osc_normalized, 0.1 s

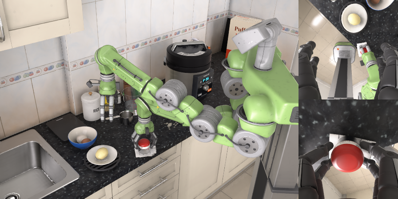R 491 -188 948, 0 1 -100, -92 -39 -1, 52, tips 19 -37 147, 18 31 147, -18 32 147, -18 -34 147. L 633 -66 1237, 0 0 -100, 0 -100 0, 126, tips 18 74 147, 18 -74 147, -18 -74 147, -18 74 147. Camera 389 1146 2022, 5 -86 -51, -100 -6 1

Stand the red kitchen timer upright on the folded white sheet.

[0.000, 0.000, 0.000, 0.000, 0.000, 0.000, 0.47, 0.000, 0.019, 0.000, 0.000, 0.000, 0.000, 0.000, 0.001, 0.008, 0.000, 0.000, 0.000, 0.000, 0.000, 0.000, 0.000, 0.000, 0.000, -1.00, 0.000, 0.000, 0.000, 0.000, 0.000, 0.000, 0.000, 0.000, 0.000, 0.000, 0.000, 0.000]
